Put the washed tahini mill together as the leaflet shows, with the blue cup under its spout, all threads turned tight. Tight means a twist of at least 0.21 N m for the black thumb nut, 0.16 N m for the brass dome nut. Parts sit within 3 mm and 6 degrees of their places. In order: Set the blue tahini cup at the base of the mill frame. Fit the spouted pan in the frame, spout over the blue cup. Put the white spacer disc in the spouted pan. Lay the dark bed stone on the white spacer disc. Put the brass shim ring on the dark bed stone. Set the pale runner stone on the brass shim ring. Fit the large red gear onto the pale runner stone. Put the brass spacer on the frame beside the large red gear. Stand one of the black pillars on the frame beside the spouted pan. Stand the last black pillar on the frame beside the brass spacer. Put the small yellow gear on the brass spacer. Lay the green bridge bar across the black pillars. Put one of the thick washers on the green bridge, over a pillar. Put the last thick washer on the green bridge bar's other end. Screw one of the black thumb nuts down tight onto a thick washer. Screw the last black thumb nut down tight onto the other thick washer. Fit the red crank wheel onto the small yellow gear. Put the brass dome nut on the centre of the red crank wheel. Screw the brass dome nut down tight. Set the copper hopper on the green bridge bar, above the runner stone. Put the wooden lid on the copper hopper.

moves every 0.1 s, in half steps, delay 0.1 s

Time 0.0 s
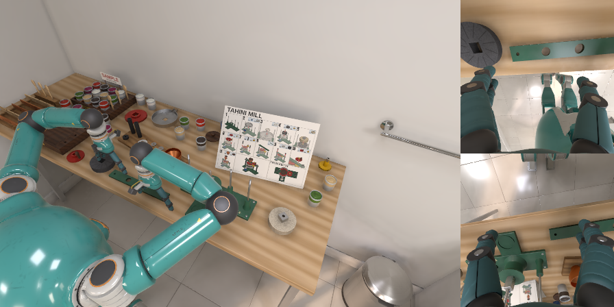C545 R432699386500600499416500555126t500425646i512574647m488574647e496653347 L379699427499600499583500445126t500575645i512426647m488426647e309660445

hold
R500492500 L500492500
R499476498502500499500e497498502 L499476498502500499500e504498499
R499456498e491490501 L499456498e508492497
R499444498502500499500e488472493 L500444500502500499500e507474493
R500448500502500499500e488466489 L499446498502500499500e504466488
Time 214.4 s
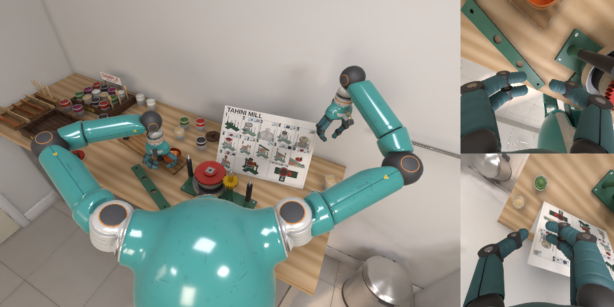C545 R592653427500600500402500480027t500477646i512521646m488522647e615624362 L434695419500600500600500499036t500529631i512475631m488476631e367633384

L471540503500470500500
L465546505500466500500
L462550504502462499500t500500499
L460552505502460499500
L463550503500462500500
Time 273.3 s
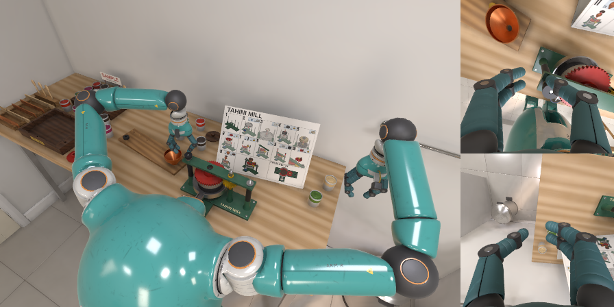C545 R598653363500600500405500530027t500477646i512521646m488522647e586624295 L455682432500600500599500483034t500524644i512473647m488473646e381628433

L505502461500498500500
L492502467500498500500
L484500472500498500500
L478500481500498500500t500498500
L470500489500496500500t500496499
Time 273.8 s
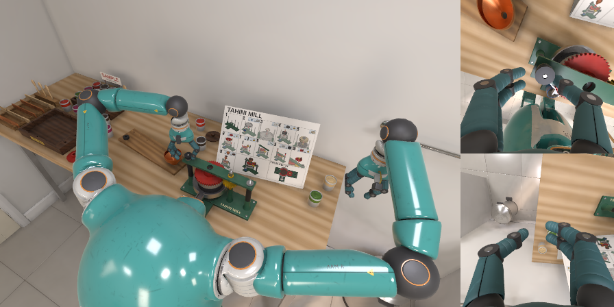C545 R598653363500600500405500530027t500477646i512521646m488522647e586624295 L456682424500600501599500485044t500534647i512473647m488473646e382627433

L468502500t500494499
L466502511498496501500t500492499
L471500525t500490498
L480500538500494500500t500489498
L494500545t500492498
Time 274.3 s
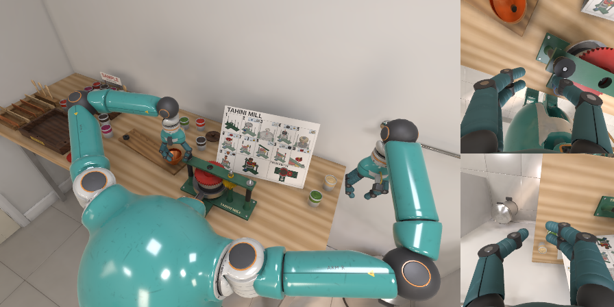C545 R598653362500600500405500530027t500477646i512521646m488522647e587624295 L448682422500600499599500487041t500531646i512473647m488473646e374627430

L507500539500494500500t500498500
L519500528t500501500
L527500518503496501500t500503501
L529500507t500505501e528494510
L532500497500496500500t500507502
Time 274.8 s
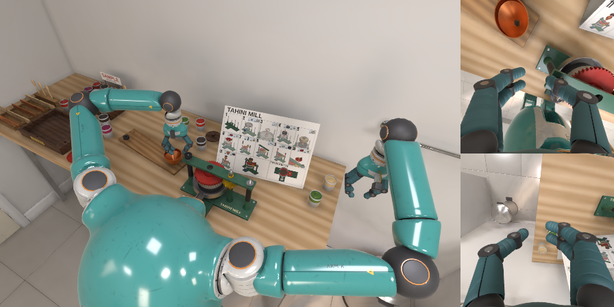C545 R598653363500600500405500530027t500477646i512521646m488522647e587624295 L450682431500600500600500491032t500522644i512473647m488473646e376628431

L533502485t500509502
L529502475500498500500t500510502
L517500464t500509502
L505500461500498500500
L492500467t500501500
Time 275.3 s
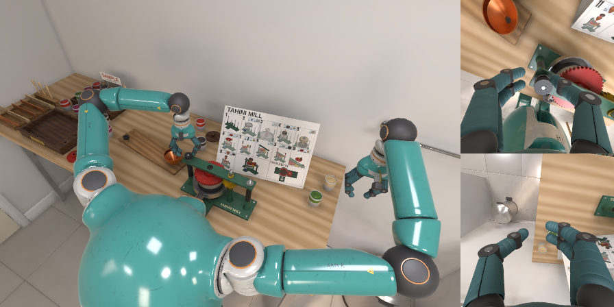C545 R598654363500600500405500530027t500477646i512521646m488522647e587624295 L457682428500600500600500494042t500532646i512473647m488473646e383627434

L485502474499498498500t500498500
L478500481499498498500t500497499
L470500489500496500500t500495499
L468500500t500493499
L466502511500496500500t500491499
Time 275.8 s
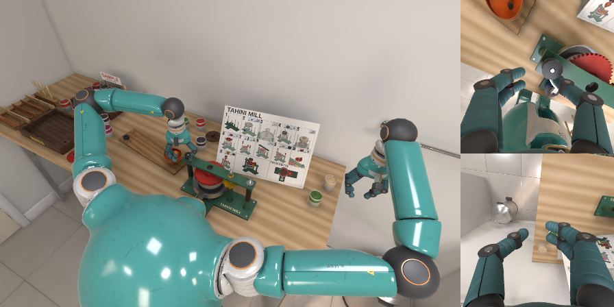C545 R598653363500600500405500530027t500477646i512521646m488522647e587624295 L453682421501600500600499497046t500536647i512473647m488473646e379627432

L471502525t500489498
L478500539501494502500t500490498
L494500545t500495499
L509500538500494500500
L520500525t500501500
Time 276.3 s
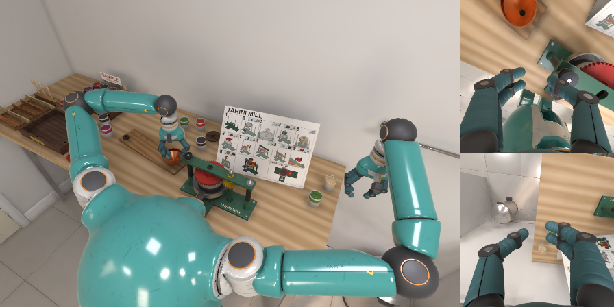C545 R598653363500600500405500530027t500477646i512521646m488522647e586624295 L447682427500600500600500499034t500523644i512473647m488473646e373627430

L526500516500496500500t500503501
L530500509t500505501
L533500499500498500500t500507502e531494510
L533500485500498500500t500509502
L528500474500498500500t500509502
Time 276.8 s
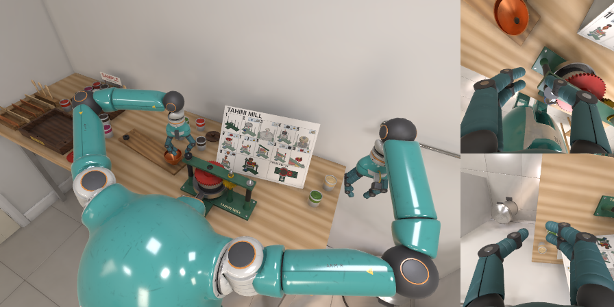C545 R598653363500600500405500530027t500477646i512521646m488522647e586624295 L453682431500600500600500502032t500522644i512473647m488473646e379628432

L516502463500498500500t500508501
L505502461500498500500t500504501
L494500466500498500500
L485500474500498500500t500498500
L478500481500498500500t500496499
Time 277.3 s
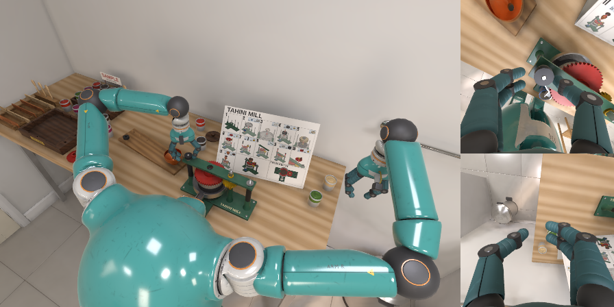C545 R598653363500600500405500530027t500477646i512521646m488522647e586624295 L457682423500600500600500505044t500534646i512473647m488473646e383627433

L470500489500498500500t500495499
L466502499500496500500t500493499
L465502512t500491499
L469500526500494500500t500489498
L480500538t500491498
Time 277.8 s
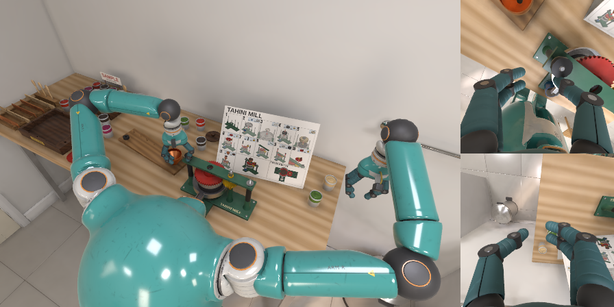C545 R598653362500600500405500530027t500477646i512521646m488522647e586624295 L450682420500600500600500506043t500533646i512473647m488473646e376627431

L496500544500494500500t500496499
L508500536501494502500
L518500526t500502501
L522500519500496500500t500503501
L516500509t500505501
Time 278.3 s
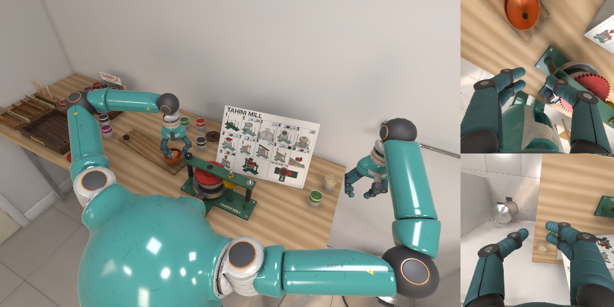C545 R598653363500600500405500530027t500477646i512521646m488522647e586624295 L449682429500600500599500510032t500522644i512473647m488473646e374628431

L508502502t500507502
Lt500508502
Lt500509502
Lt500509502
hold
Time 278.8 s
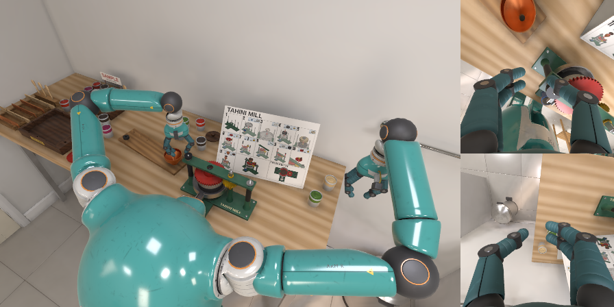C545 R598653363500600500405500530027t500477646i512521646m488522647e586624295 L451682431500600500599500512035t500525645i512473647m488473646e376628431

L509502496t500507501
L523502494500500500500
L529502490e530492509
L528500481500498500500
L521498471500498500500t500501500
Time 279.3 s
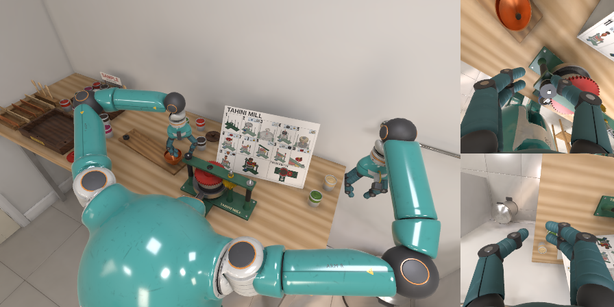C545 R598653363500600500405500530027t500477646i512521646m488522647e587624295 L455683430500600500599500513042t500532646i512473647m488473646e380627433

L514500467500498500500t500497500
L511502473500498500500t500495499
L513500487
L510500500
L506502515
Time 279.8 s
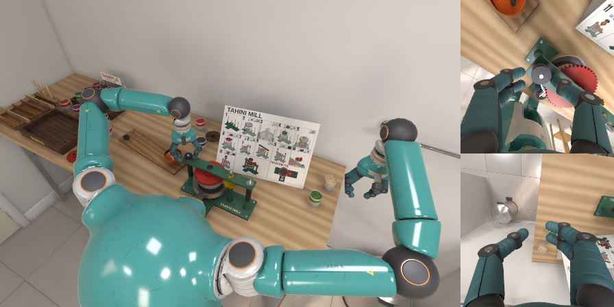C545 R598653363500600500405500530027t500477646i512521646m488522647e587624295 L459683423500600501599500515039t500529646i512473647m488473646e385626434

L501504519
hold
hold
hold
hold
hold
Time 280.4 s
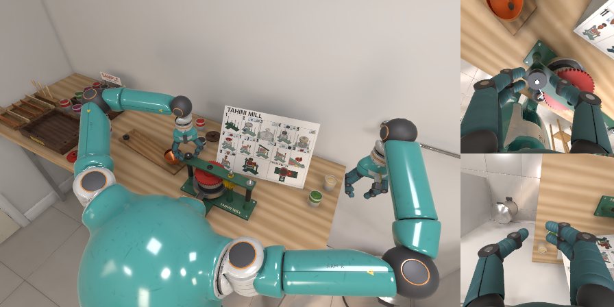C545 R598653363500600500405500530027t500477646i512521646m488522647e587624295 L460683426500600501599500515039t500529645i512473647m488473646e385627434

Lt500495500i500505500m500505500
hold
L500500500500502500500i500505500
Lt500495500i500505500m500505500
Lt500495500i500505500m500505500
Lt500501500i500505500
L500500500500502500500t500501500i500502500m500499500
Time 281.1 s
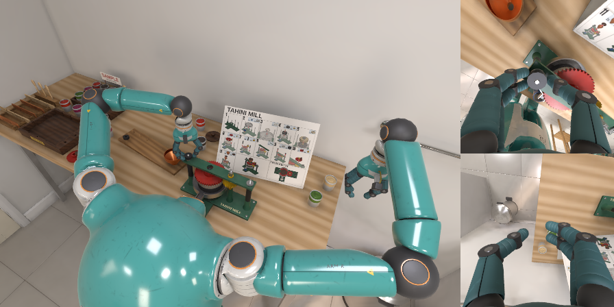C545 R598653363500600500405500530027t500477646i512521646m488522647e587624295 L460683426500600501599500514027t500523646i512480647m488479647e385627434

L500500500500508500500t500490497i500507498m500507498
L501500502500534500500t500479492i500513495m500513495
L501500502500562500500t500472488i500519492m500519493
L500500500500576500500t500474488
L498500501501580502500m500520493
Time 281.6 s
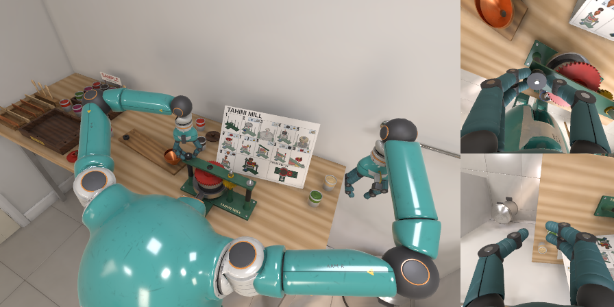C545 R598653363500600500405500530027t500477646i512521646m488522647e587624295 L460683426500600500599500489023t500521645i512482646m488481646e385628435

L498500501501582502500m500520492e501504502
L498500501501584502500
L498500501500584500500
L499500503500582500500
L499500503500582500500
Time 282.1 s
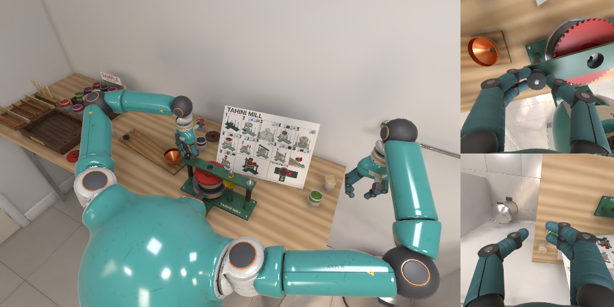C545 R598653363500600500405500530027t500477646i512521646m488522647e587624295 L460683426500600500563500423022t500521645i512483646m488481646e386631435

L501500504501584502500
L502500503503584501500i500518493m500517494e503504501
L502498503502578499500
L502500503500550500500
hold
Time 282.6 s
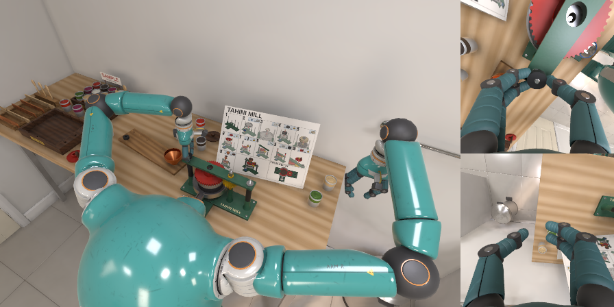C545 R598653363500600500405500530027t500477646i512521646m488522647e586624295 L460683426500600500494500400021t500521645i512482646m488483646e386633436

hold
hold
hold
L505500504502516499500
L505500504502532499500
L505500504500538500500
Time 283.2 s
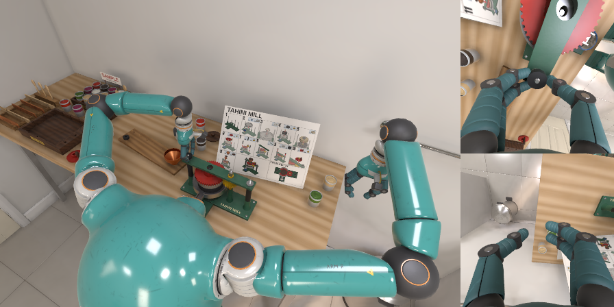C545 R598653363500600500405500530027t500477646i512521646m488522647e586624295 L460683426500600500482500402021t500521645i512482646m488484646e386634436

L507500503500534500500
L507500503499522498500
hold
hold
hold
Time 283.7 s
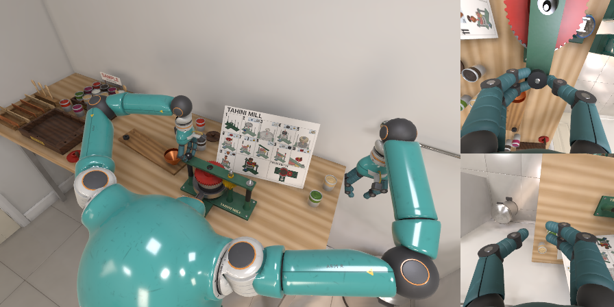C545 R598653363500600500405500530027t500477646i512521646m488522647e586624295 L460683426500600499461499408022t500522645i512482646m488484646e387635436

hold
L506500501502518499500
L506500501502532499500
L508500502500536500500i500520492m500513494
L511498498500534500500
L511498498501522497500m500510496
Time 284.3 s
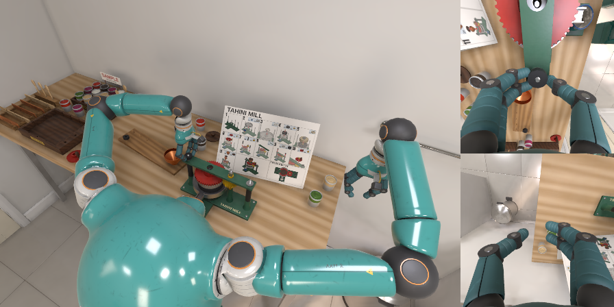C545 R597653363500600500405500530027t500477646i512521646m488522647e586624295 L459683426499600500446499416021t500522645i512481646m488486645e387636437

L511498498501510497500
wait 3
Lt500486495i500511496m500505498
Lt500499500i500501500m500500501
Lt500502500i500499500m500498500
Lt500502500i500497500m500497500
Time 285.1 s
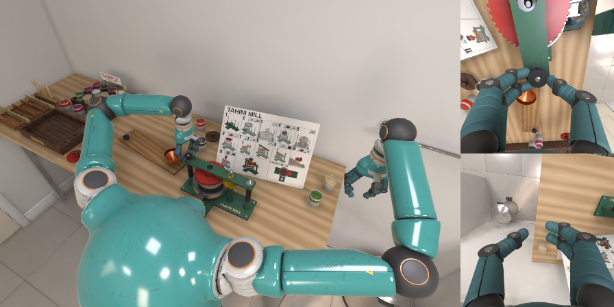C545 R598653363500600500405500530027t500477646i512521646m488522647e586624295 L459683427500600500438500421022t500522645i512480647m488487645e387636437

Lt500502500i500496500m500496500
Lt500506499i500492500m500489500
L502500499t500506499m500487500
Lt500506500i500495500
Lt500500501m500495500
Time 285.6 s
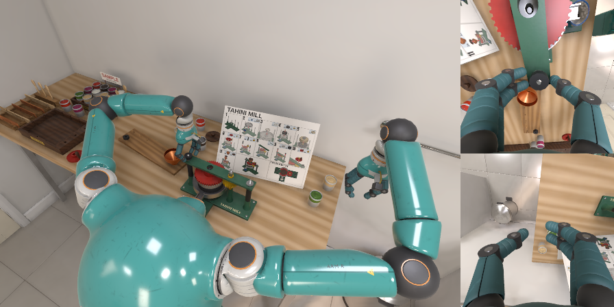C545 R598653363500600500405500530027t500477646i512521646m488522647e587624295 L461683426500600500438500422038t500530645i512474647m488476646e387636437

Lm500499501
Lt500498500
hold
hold
L500492500i500499500
L498484501
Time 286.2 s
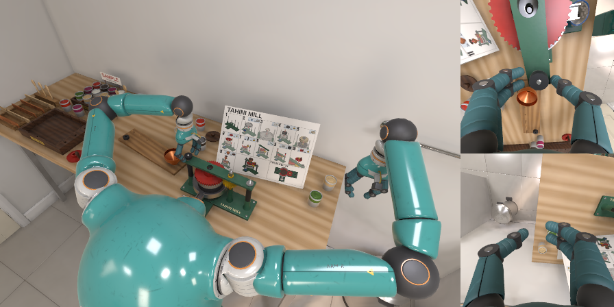C545 R598653363500600500405500530027t500477646i512521646m488522647e586624295 L460683426500600500438500422042t500530646i512472647m488471647e387636437

L490476507500496500500
L479474515500488500500e479480490
L457484532500478500500
L436502548498468501500
L419520562498458501500
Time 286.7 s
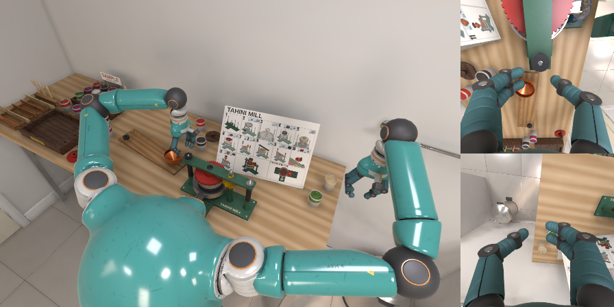C545 R598653363500600500405500530027t500477646i512521646m488522647e586624295 L454678431500600500447500415042t500530646i512471647m488471647e382633435

L409532569500452500500
L406538571500450500500
L406538571500450500500
L404538573501450502500e440496458
L404538573501450502500
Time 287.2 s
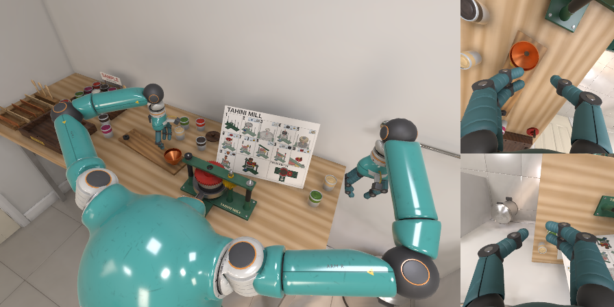C545 R598653363500600500405500530027t500477646i512521646m488522647e586624295 L429687450500600499491499400042t500530646i512471647m488471647e361635425

L406538571502450499500
L405540570500452500500
L404536573501452502500
L406536571501450502500
L408538570501450502500
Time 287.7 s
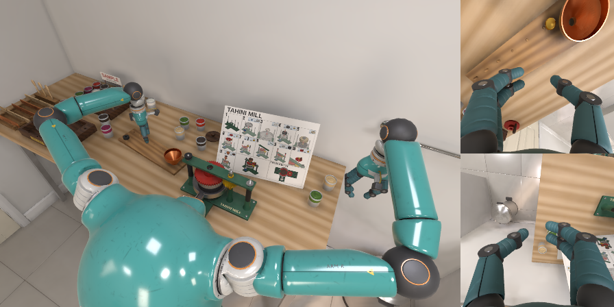C545 R598653363500600500405500530027t500477646i512521646m488522647e586624295 L403698470500600499537499407042t500530646i512471647m488471647e351636417

L406538571500450500500
L406538571502452499500
L408538570503452501500e513516515
L416534565501456502500
L427528557501460502500
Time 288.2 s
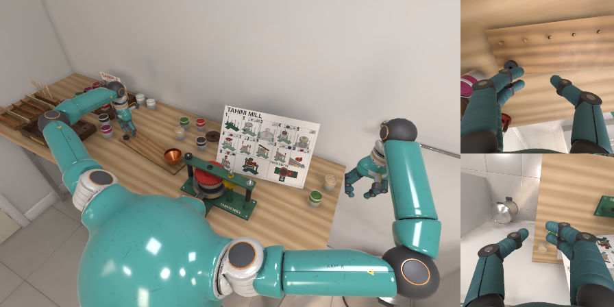C545 R598653363500600500405500530027t500477646i512521646m488522647e586624295 L377708489500600499575499434042t500530646i512471647m488471647e351640419

L448524541500472500500
L468514524500482500500
L486506512
L498502504501498502500
hold
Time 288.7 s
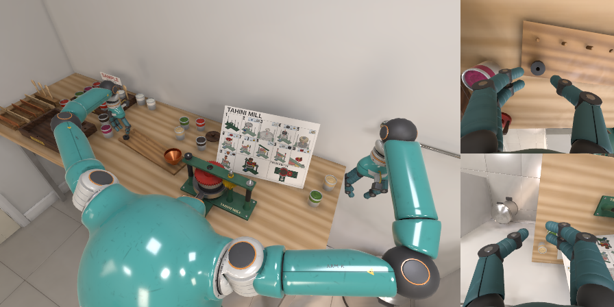C545 R598653363500600500405500530027t500477646i512521646m488522647e586624295 L366712497500600499586499449042t500530646i512471647m488471647e357645424

hold
hold
L502508499
L503518501
L504534499
L504544499
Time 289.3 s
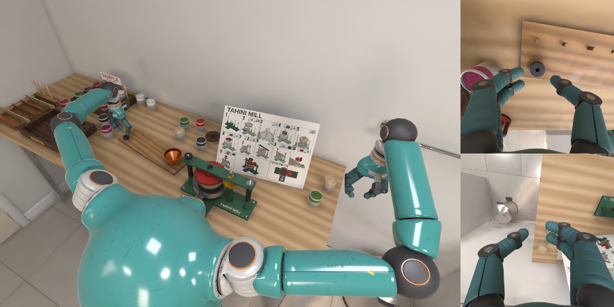C545 R598653363500600500405500530027t500477646i512521646m488522647e586624295 L367714497500600500586500449042t500530646i512471647m488471647e357646424

L504542499
L503534501502500499500
L500522500
L500510500
hold
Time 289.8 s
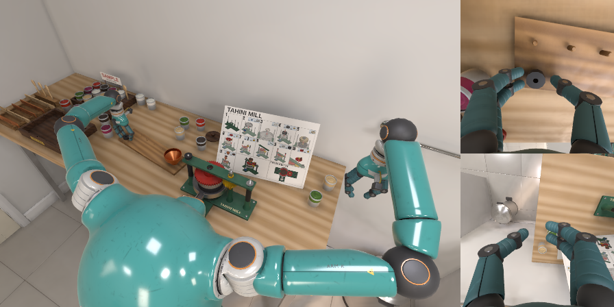C545 R598653363500600500405500530027t500477646i512521646m488522647e586624295 L368724497500600500586500449042t500530646i512471647m488471647e357650424

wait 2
Lt500495500i500505500m500505500
hold
Lt500495500i500505500m500505500
Lt500495500i500505500m500505500
Lt500495500i500505500m500505500
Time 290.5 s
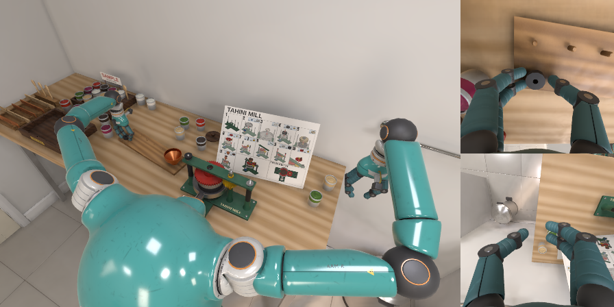C545 R598653363500600500405500530027t500477646i512521646m488522647e586624295 L368724497500600500586500449033t500526645i512475647m488476647e357650424

Lt500495500i500505500m500505500
Lt500495500i500505500m500506500
Lt500501500i500505500m500501500
Lt500497499i500502499m500503499
L500502500t500493497i500504498m500505498
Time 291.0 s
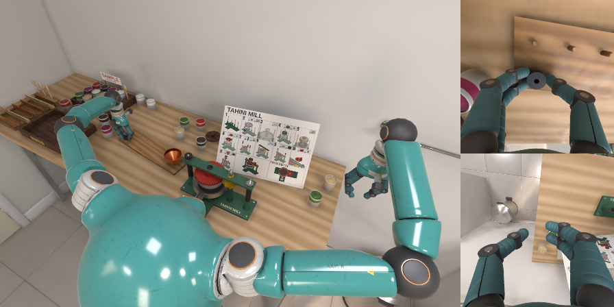C545 R598653363500600500405500530027t500477646i512521646m488522647e586624295 L368724497500600500586500449025t500522646i512480647m488480648e357650424

Lt500488496i500505498m500508497
Lt500490497m500507498
hold
Lm500507498
Li500506498
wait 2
L500496500t500490497
L500492500m500508497
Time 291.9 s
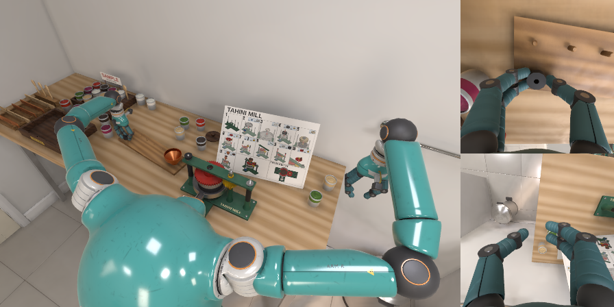C545 R598653363500600500405500530027t500477646i512521646m488522647e586624295 L368724497500600500586500449024t500521645i512481646m488480647e357650424

L502484499
L505478497500496500500i500507498
L518470488500490500500
L537464477500482500500
L557460463500470500500
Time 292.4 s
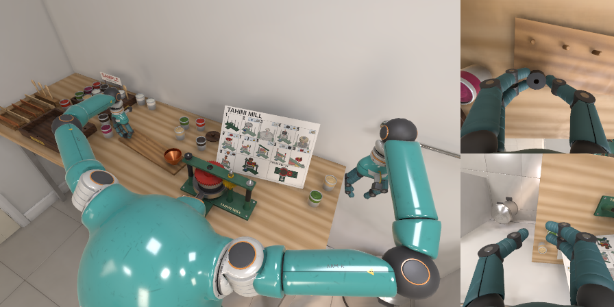C545 R598653363500600500405500530027t500477646i512521646m488522647e586624295 L369719496500600500588500452023t500521645i512481646m488480647e356647423

L573460450500460500500
L583458444500456500500
L587458443499454498500
L589458442499452498500
L588458440499452498500
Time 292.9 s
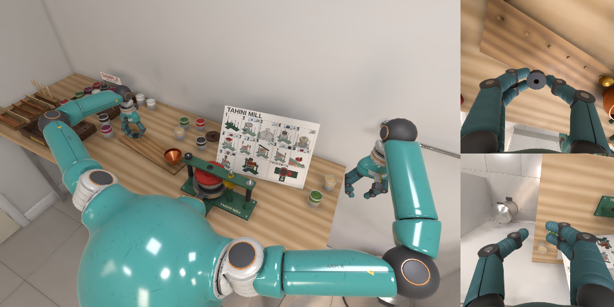C545 R598653363500600500405500530027t500477646i512521646m488522647e586624295 L389708483500600501599500486023t500521645i512481646m488480647e351640419

L587458443499452498500e511480505
L587458443497452499500
L589458442497452499500
L589458442499452498500
L588460440499452498500
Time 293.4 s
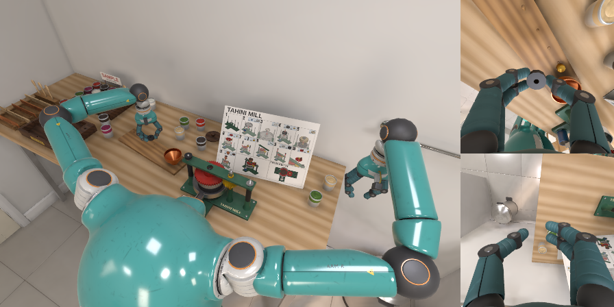C545 R598653363500600500405500530027t500477646i512521646m488522647e586624295 L413696467499600500595500530023t500521645i512481646m488480647e354635420

L588458440499452498500
L588458440499452498500
L589458442499452498500
L589458442497452499500e562480530
L589458442497452499500
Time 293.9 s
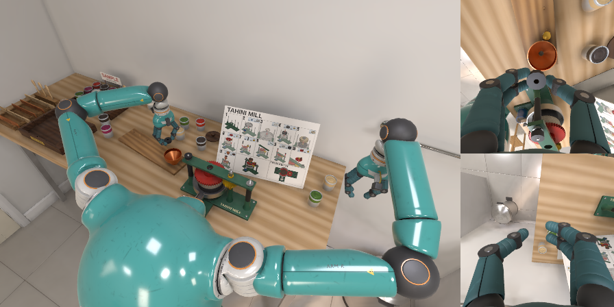C545 R598653363500600500405500530027t500477646i512521646m488522647e586624295 L437685450500600500573500568023t500521645i512481646m488480647e366634428

L588462440499450498500
L589466439500450500500
L591474438500450500500
L594482439499450498500
L594486439499450498500
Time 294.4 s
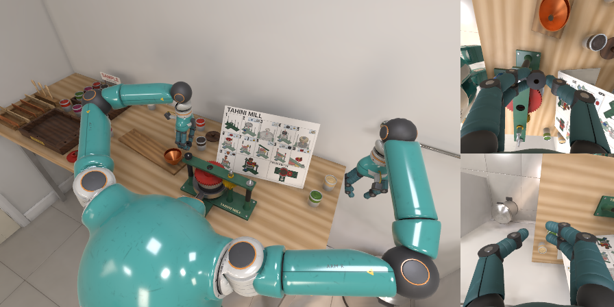C545 R598653363500600500405500530027t500477646i512521646m488522647e586624295 L461675434499600500535500593023t500521645i512481646m488480647e388628435

L594488439499448498500e597474500
L594490436499448498500e601472492
L594492436499450498500e599476486
L593494437499450498500
L594492439499448498500
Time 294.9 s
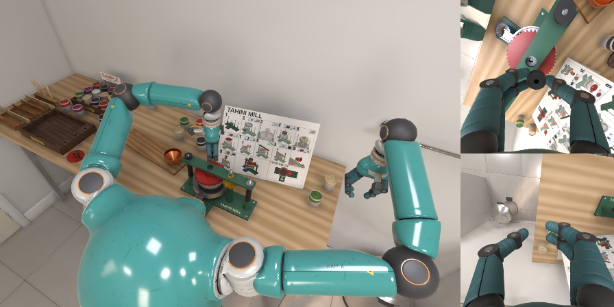C545 R598653363500600500405500530027t500477646i512521646m488522647e586624295 L487672417499600500489500599023t500521645i512481646m488480647e415621434

L593500437499448498500
L591508438499450498500
L583516444499456498500
L571520452500462500500
L552516467500472500500
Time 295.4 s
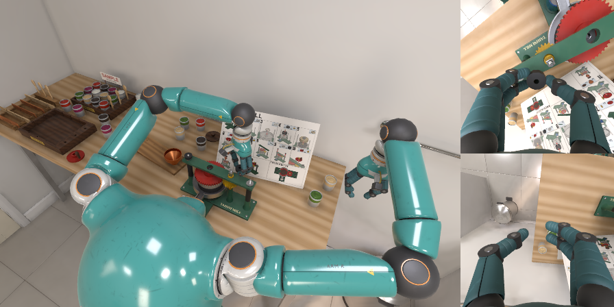C545 R598653363500600500405500530027t500477646i512521646m488522647e586624295 L512673400500600500445500584023t500521645i512481646m488480647e441618425

L531510479499482498500
L513506491
hold
L500500500
hold
